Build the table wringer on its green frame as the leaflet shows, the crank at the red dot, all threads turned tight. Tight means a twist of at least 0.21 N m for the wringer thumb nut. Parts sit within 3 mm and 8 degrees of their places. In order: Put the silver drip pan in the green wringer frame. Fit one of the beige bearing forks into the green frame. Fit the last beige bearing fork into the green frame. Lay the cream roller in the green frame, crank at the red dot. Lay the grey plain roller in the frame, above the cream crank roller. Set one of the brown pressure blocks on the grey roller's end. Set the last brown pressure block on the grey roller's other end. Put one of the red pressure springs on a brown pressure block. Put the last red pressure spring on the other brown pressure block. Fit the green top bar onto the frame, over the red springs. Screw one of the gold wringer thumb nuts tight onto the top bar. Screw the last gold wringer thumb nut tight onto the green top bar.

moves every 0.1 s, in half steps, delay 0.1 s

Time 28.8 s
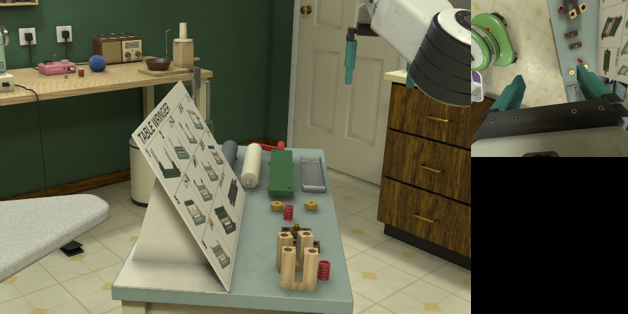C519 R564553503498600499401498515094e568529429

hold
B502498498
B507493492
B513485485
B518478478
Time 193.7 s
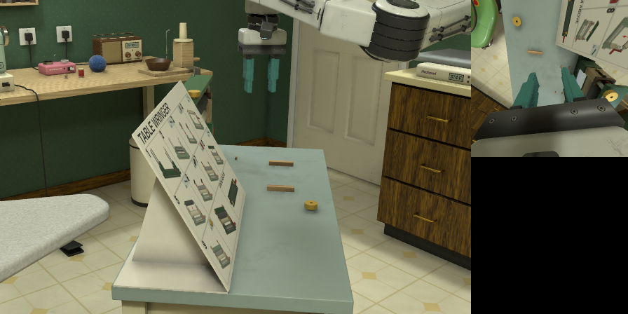C519 R516572567499600500404499473043e570530508

R536530481501462498500e535494472
R536530481500460500500e535508475
R535534482500460500500e536524478
R534534481500462500500e533526483
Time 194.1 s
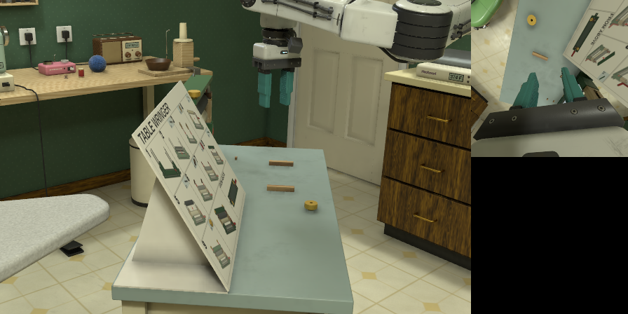C519 R524579563500600500416500447043e578529502

R532536480500462500500e535526482
R532536480501460498500
R531536482500460500500
R531538485500462500500
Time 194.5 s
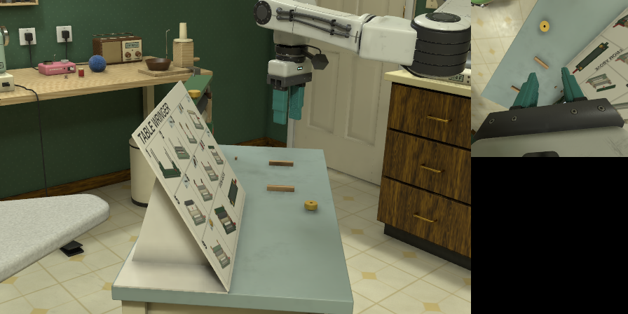C519 R532588559500600500438500422043e587537498

R530538484500462500500
R528540482500462500500
R526542481500462500500
R524542482500460500500e533524493
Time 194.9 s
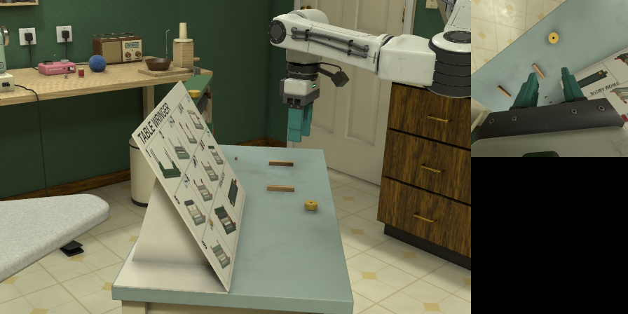C519 R537595556499600500459500409043e593542496

R524542482501460498500e535526494
R524542482501462498500
R520544484500462500500
R517546485498460499500
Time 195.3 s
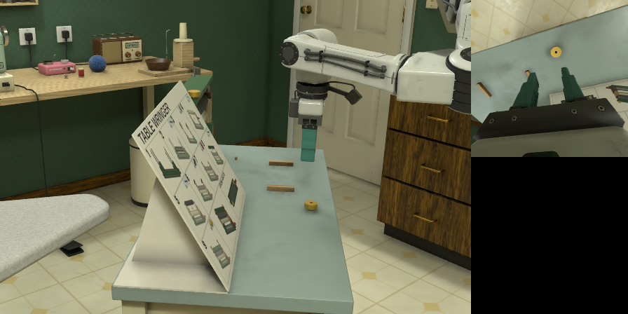C519 R542605552500600501487501401043e602549495

R515546484498460499500
R511546483500462500500
R504548486500462500500
R500544488500466500500
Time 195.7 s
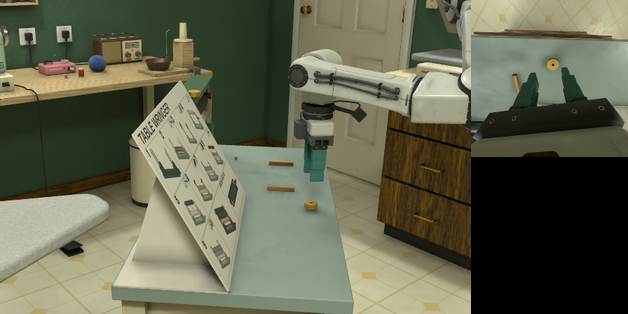C519 R545615548500600500516500401043e608556496

R497534491500472500500
R497522493500482500500
R499510497500492500500
hold
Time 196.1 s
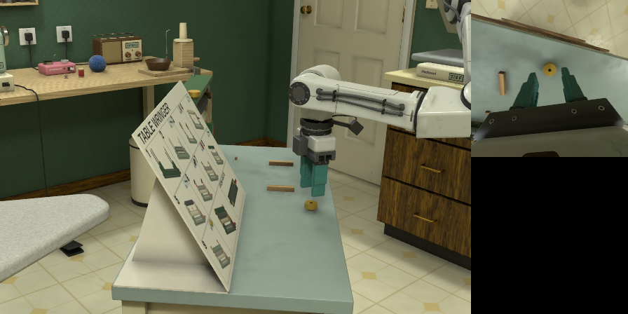C519 R544622547500600500534500406043e611562498

R500498500
hold
R500504500
R500516500
R499530502e501506503
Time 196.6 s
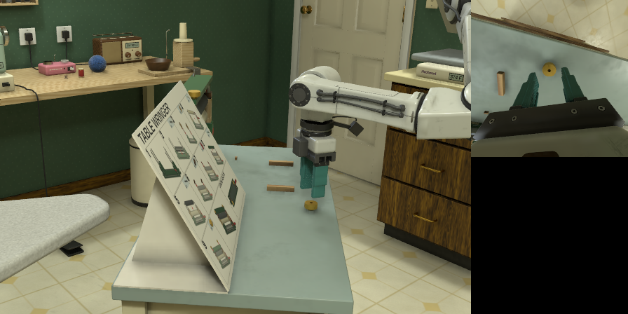C519 R544623546500600500534500406043e611563498

R499538502
R498536499499502502500
R500530500
R500520500500500500500
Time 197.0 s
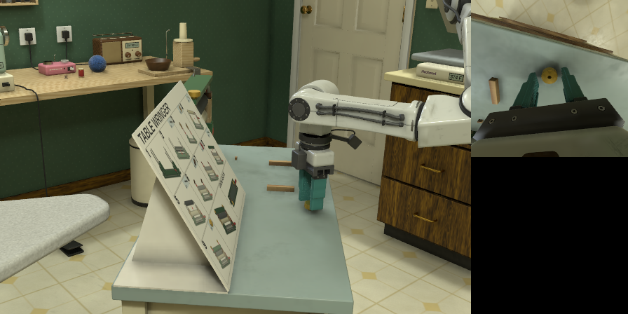C519 R544630547500600500533500406043e612565499

hold
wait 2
R502498501500500500460
R500500500500500500460
R500500500500500500460
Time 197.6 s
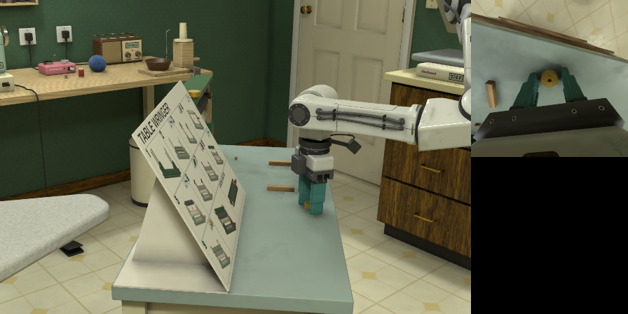C519 R544632547500600500533500406043e612566500

hold
R500498500500500500463
R500500500
hold
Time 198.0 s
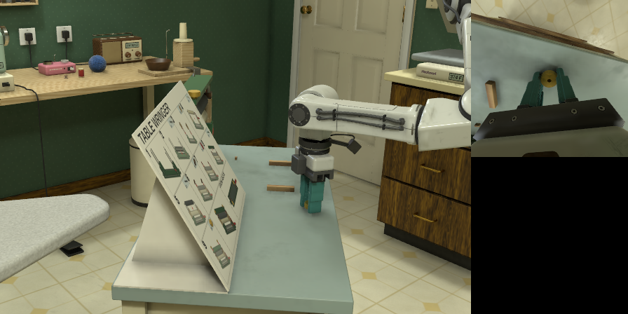C519 R544632547500600500533500406027e612566500

hold
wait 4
R499486502500498500500
R493470507500496500500
R474454519500486500500
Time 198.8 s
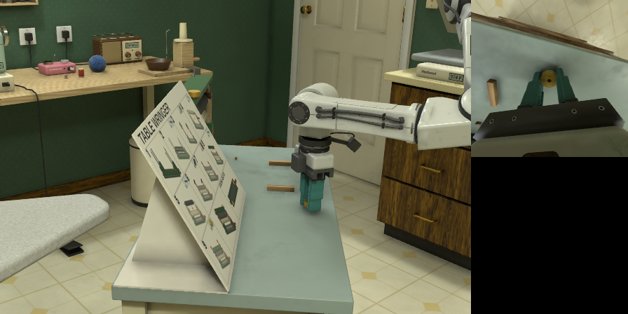C519 R544630547500600500534500406027e612566500

R453446532500474500500
R442440546500466500500
R440438552500464500500e416488527
R441440557500464500500e416484531
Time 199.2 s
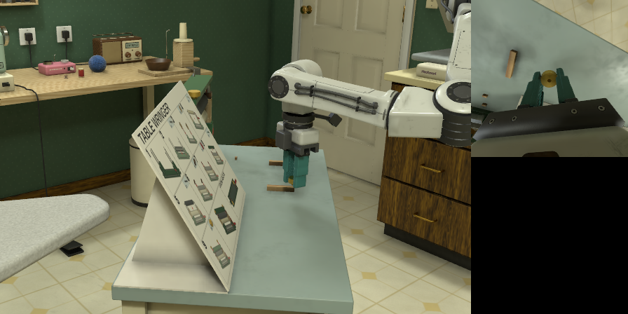C519 R532617556500600500555500416027e596564504

R440440559500464500500e416480534
R444442561500462500500e413458532
R445442562499462502500e416454534
R444444564499464502500e418448538
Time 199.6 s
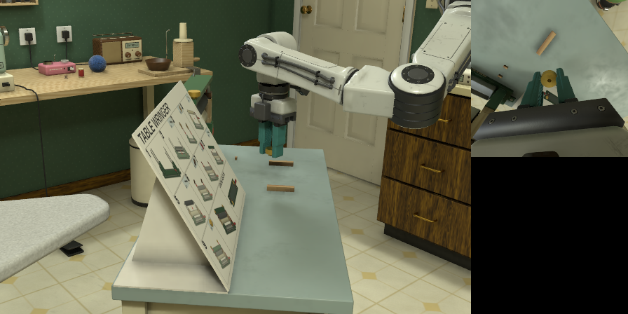C519 R521606567500600500574499432027e582559509

R445446567502464501500e422448543
R447446568502462501500e427454550
R447446571500462500500e431462558
R449448572500464500500e435454560
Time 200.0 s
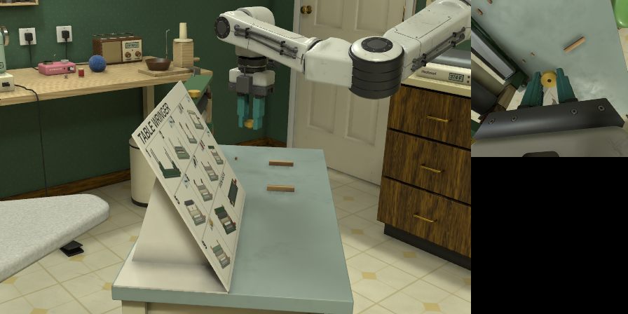C519 R509594582500600500589500455027e565548519

R449450572502464501500e439444561
R449450572501464503500e446452565
R449452574499464502500e449462574
R451454576500464500500e453466579
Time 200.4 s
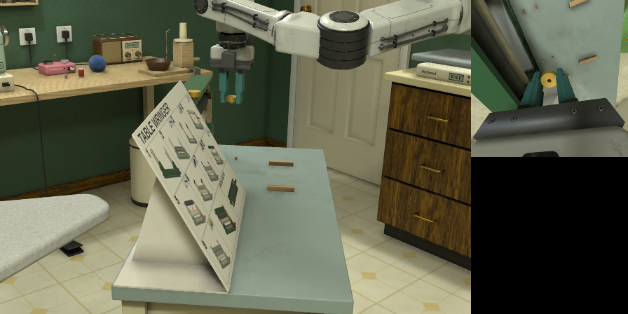C519 R498583597500600500598500481027e552538532

R450454577502462501500e458466583
R452456578502462501500e463464586
R452456578499464502500
R452462581499464502500
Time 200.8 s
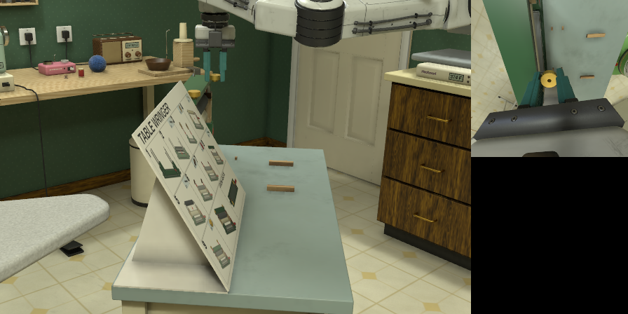C519 R487574614501600500600499509027e542530551

R454466585501464503500
R456474586501464503500
R459482585499464502500
R466498585500464500500
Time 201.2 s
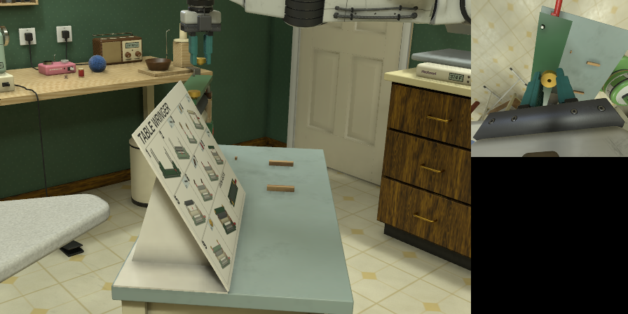C519 R477567634501600500592500538027e537521580

R475514579499466502500
R486522558501474503500
R494520534501484503500
R497514512
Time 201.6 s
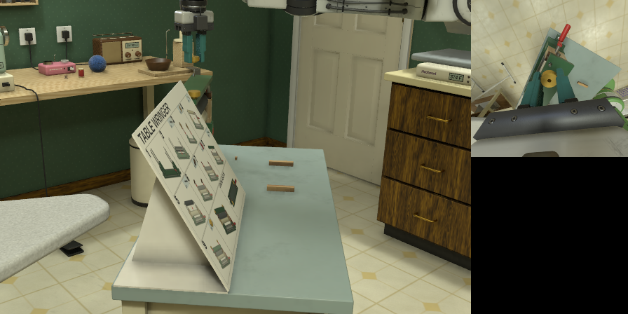C519 R473570647500600500584500555027e539519597

hold
R498500499500500500500
hold
hold
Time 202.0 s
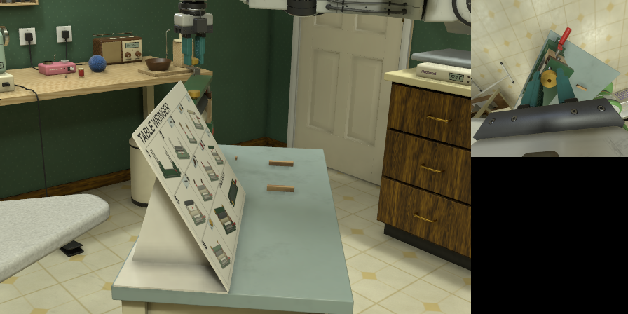C519 R473571648500600500583500556027e540519599

R503510499
R504520498
R502526497
R501524498
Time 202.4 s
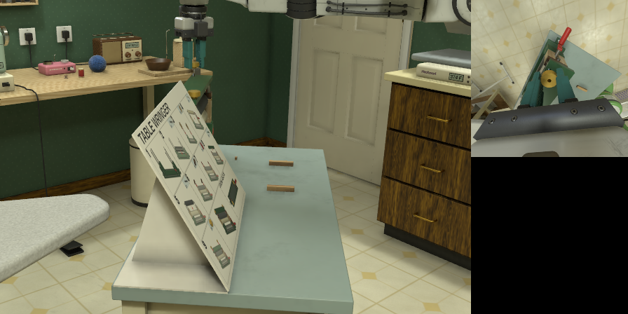C519 R473574648500600500583500556027e539521598

R500520500
R500516500
hold
hold
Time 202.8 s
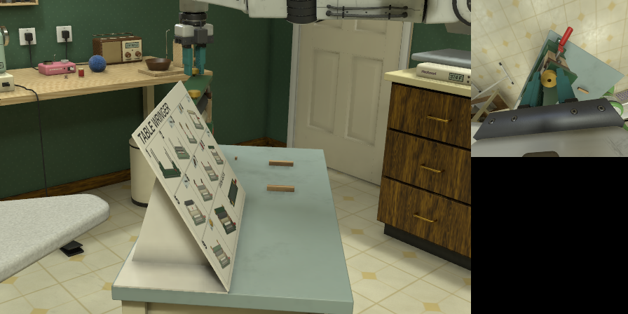C519 R473578648500600500583500556027e539523598

R500502500497534501500
R500502500497568501500
R500502500500590500500
R500502500500600500500
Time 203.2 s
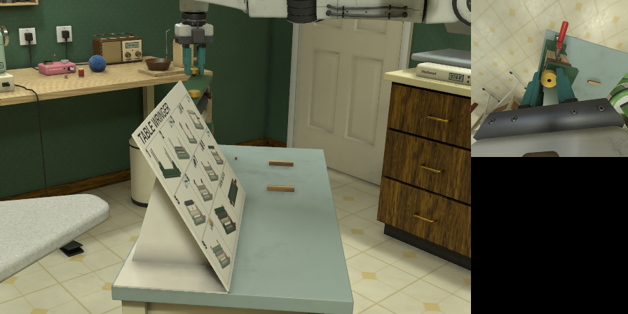C519 R473578648500600500598500518026e539523598

R500502500500604500500e499494502
R500502500500606500500
R500502500498606499500
R501502498498606499500
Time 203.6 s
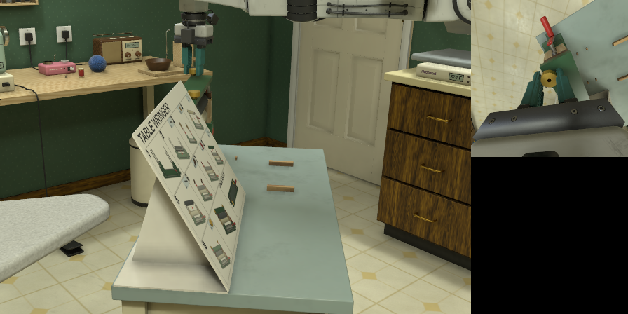C519 R473578648499600500588500453026e539523598

R503502499500606500500
R503502499498604499500
R503502499498604499500
R503502499498606499500
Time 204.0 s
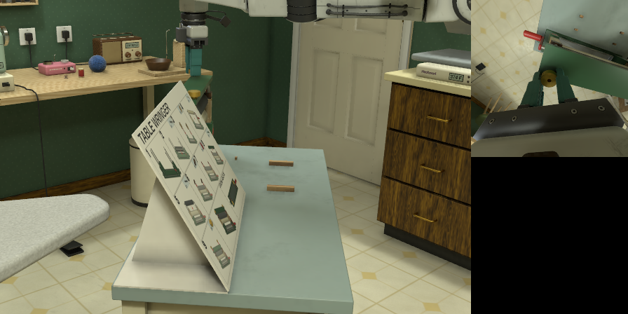C519 R473578648499600500521500402026e539523598

R503502499498606499500
R503502499498604499500
R503502499498604499500
R504502498498604499500
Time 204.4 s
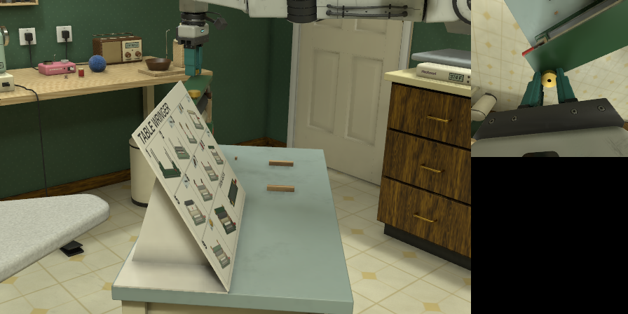C519 R473578648499600500455500411026e539523598

R504502498498604499500
R502502497498604499500
R502502497498606499500
R502502497497606501500
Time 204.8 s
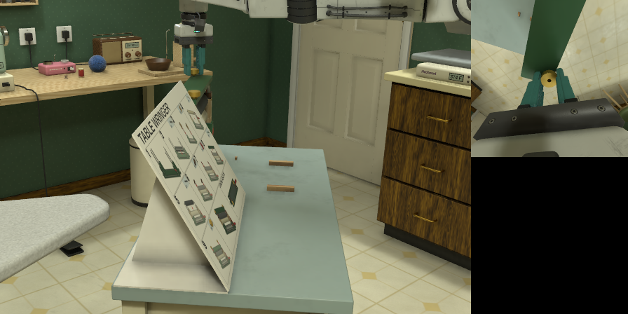C519 R473578648500600500405500467026e540523599

R502502497497604501500
R502502497498604499500e497488501
R502502497498604499500
R502502497498604499500
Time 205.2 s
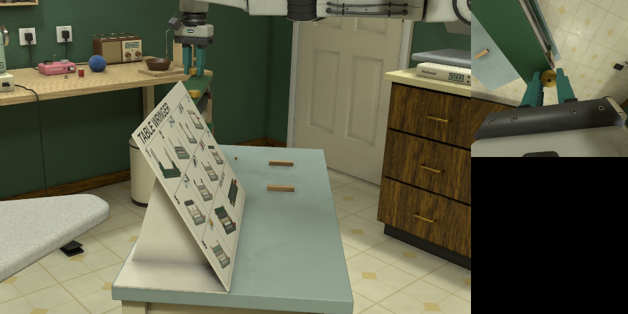C519 R473578648500600500410500543026e540522599

R502502497498604499500
R502502497500606500500
R499502497500606500500
R499502497498602499500
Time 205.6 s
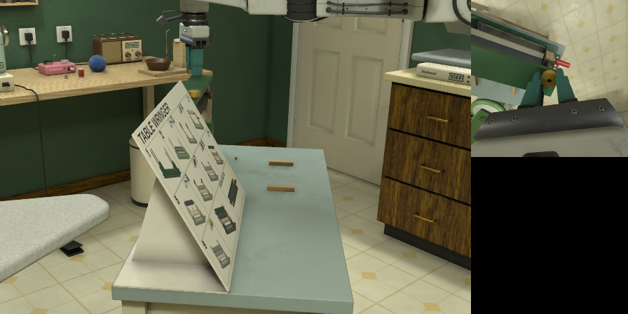C519 R474578648500600500465500594026e539522598

R499502497498594499500
R501502498500582500511
R501502498500550500500
hold
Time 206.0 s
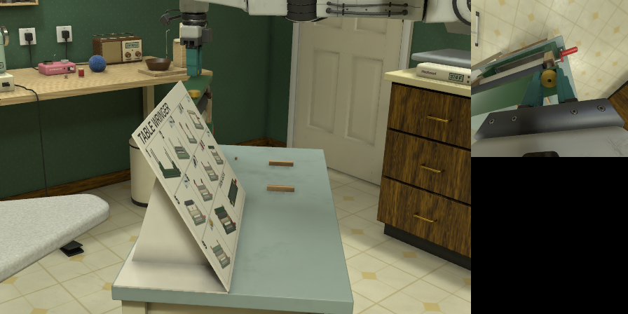C519 R474578648500600500528500596026e539523598

hold
hold
hold
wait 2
R500498500499468502500
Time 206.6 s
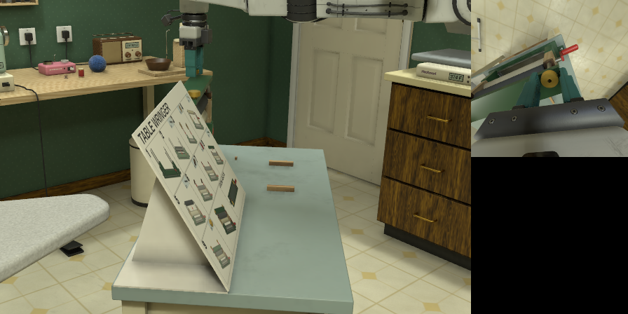C519 R474579648500600500531500595037e539523598

R500498500499432502500
R500500500500408500500e499494502
R500500500500396500500
R500498500502390501500
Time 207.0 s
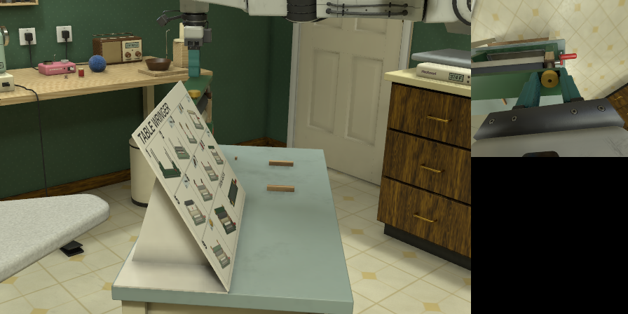C519 R474579648500600499490501599037e539522598

R501498503502390501500
R500500500500390500500
R500500500500390500500
R500500500500390500500
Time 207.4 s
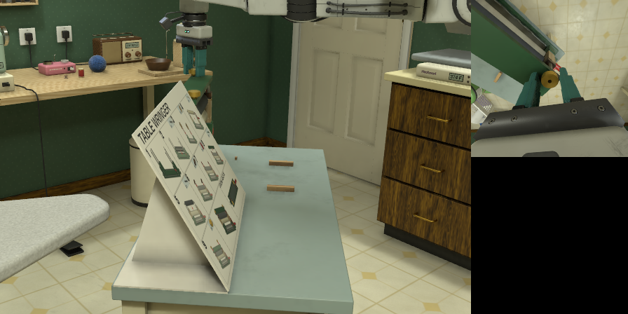C519 R473579648500600500421500561037e539523599

R498498499500390500500
R500498500500390500500e499494502
R501500498500388500500
R500500500500388500500
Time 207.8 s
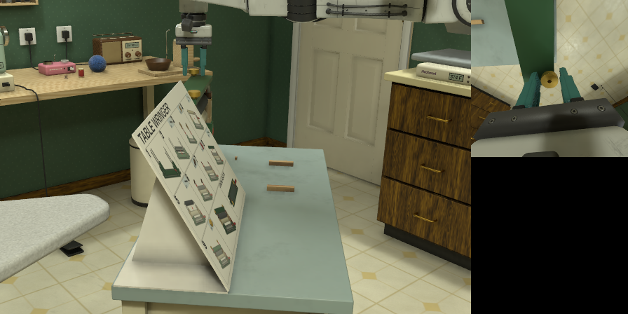C519 R473579648500600500401500484037e540522599

R500500500500390500500
R500498500500390500500
R499498497499390502500
R501500498500390500500
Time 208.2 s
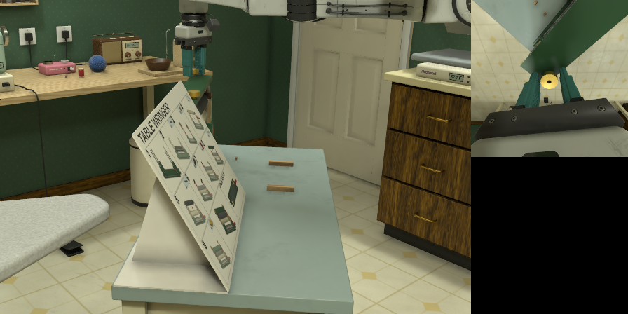C519 R473579648500600500444500417037e540523599

R501500498500390500500
R500500500500390500500e499496497
R500498500500390500500
R501498498500388500500
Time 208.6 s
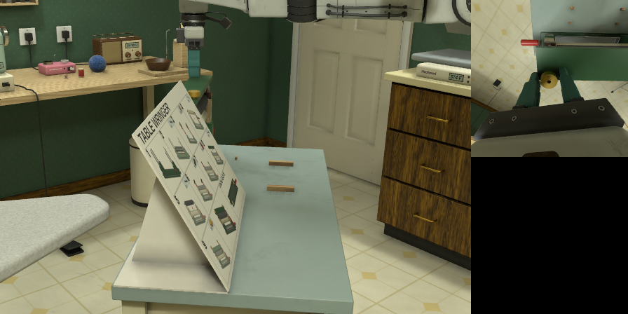C519 R473579648500600499522499402037e540523599

R502500501502388501500
R501500498499390502500
R501498498500390500500
R502498501500390500500
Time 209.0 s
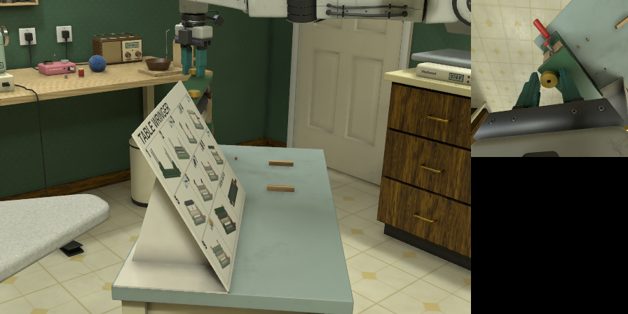C519 R473579647500600499586500449037e539523599

R501500498500392500500e499496494
R502500501499402502500
R500498500499418502500
R502500501502450501500
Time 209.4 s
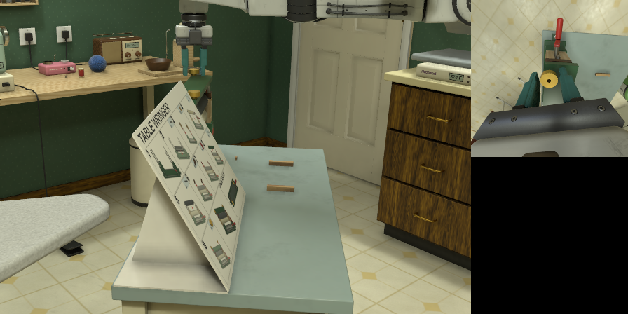C519 R473579647500600499597500525037e539523598

R501500498
hold
R501498503500502500463
hold
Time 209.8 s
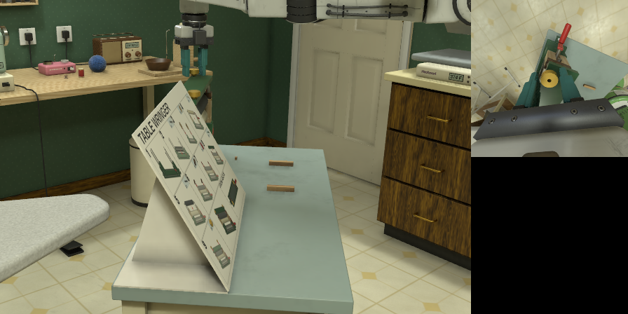C519 R473579648500600500589501545037e539523598

R500498500500500500500
hold
hold
hold
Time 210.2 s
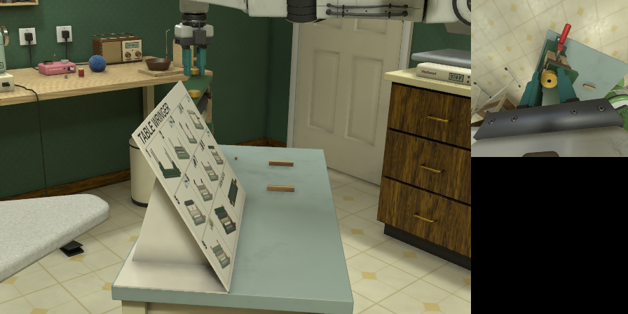C519 R473579648500600500589501545027e539523598

R500500500500506500500
R500500500500534500500
R500500500500566500500
R500500500500590500500
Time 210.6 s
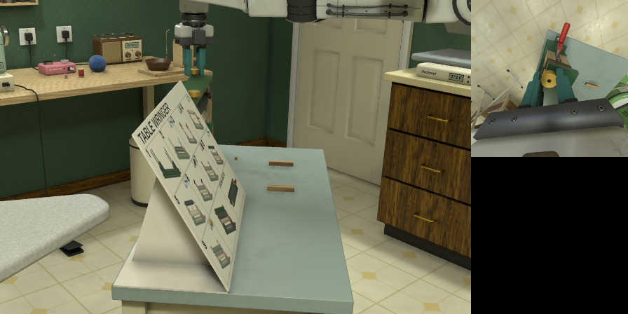C519 R473579648500600500596501529026e539523598

R500500500498602499500
R500500500498608499500
R500500500500610500500
R500500500501612498500
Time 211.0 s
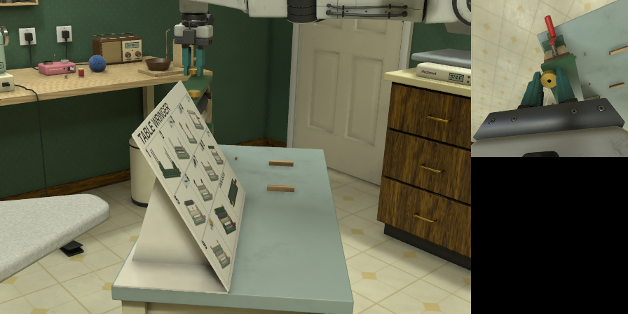C519 R473579648499600499590500456026e539523598

R503500499498612499500
R503500499498610499500e499492502
R503500499498610499500
R501500498498610499500
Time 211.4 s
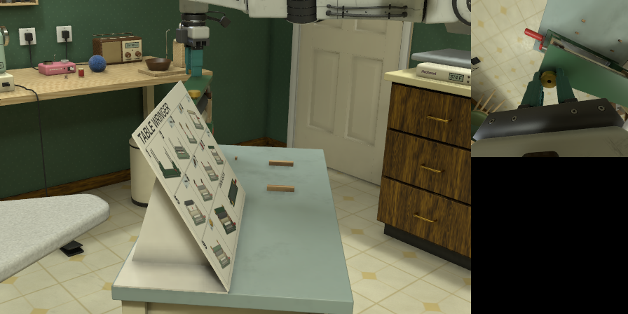C519 R473579648500600500539500408026e539523599

R501500498498610499500
R501500498498610499500
R501500498498610499500
R501500498498610499500
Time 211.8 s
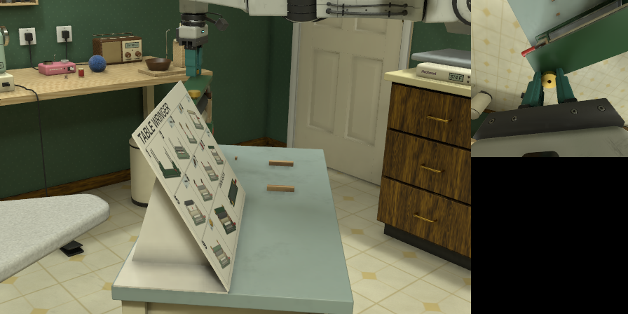C519 R473579648500600500460500409025e540523599

R501500498498612499500
R501500498498612499500
R503500499500610500500
R503500499500610500500
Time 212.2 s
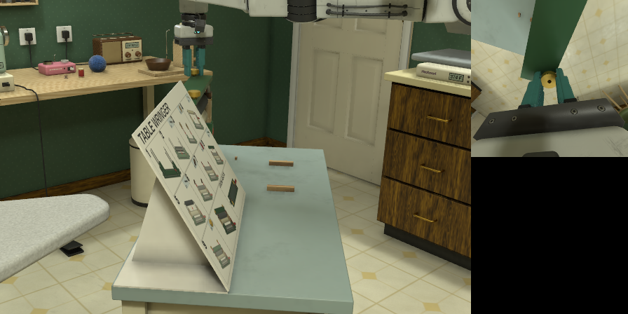C519 R473579648500600500403500477025e539523599

R501500498498610499500e499492502
R501500498498610499500
R501500498498610499500
R503500499498612499500
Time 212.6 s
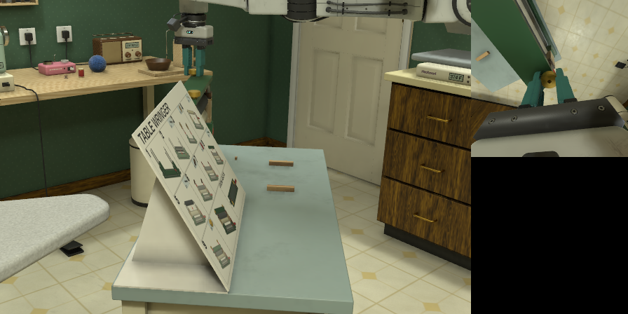C519 R473579648500600500411500546025e540522599

R503500499500612500500
R501500498500610500500
R502500497498608499500
R501500498498598499500
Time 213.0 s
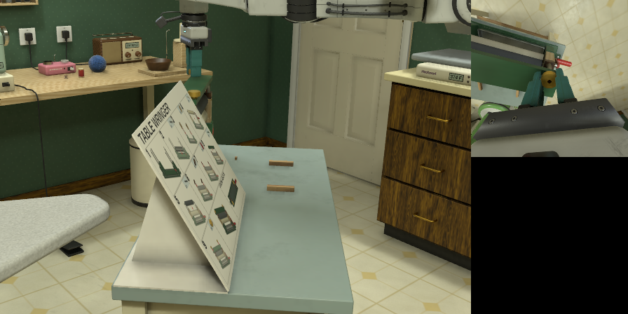C519 R473579648500600500473500596025e539523598

R501500498500582500512
R501500498499550502500
Re500492500
hold
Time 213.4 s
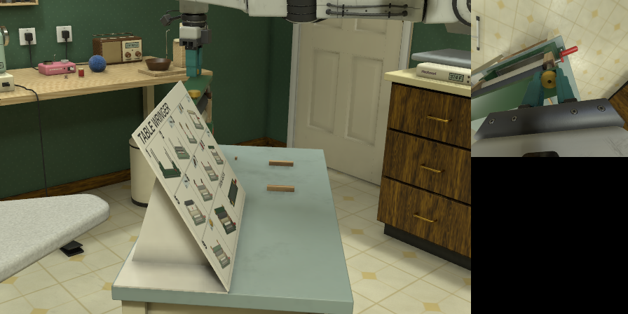C519 R473579648500600500530500595025e539523598

R502498501
R502498501
hold
hold
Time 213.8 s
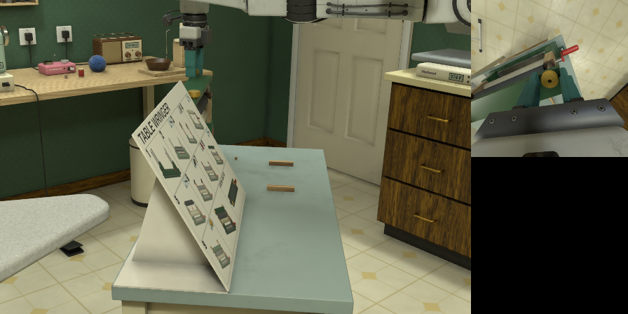C519 R473579648499600499531501595037e539523598

R500498500500468500500
R500498500500432500500
R502500501500408500500e500494504
R502500501500396500500
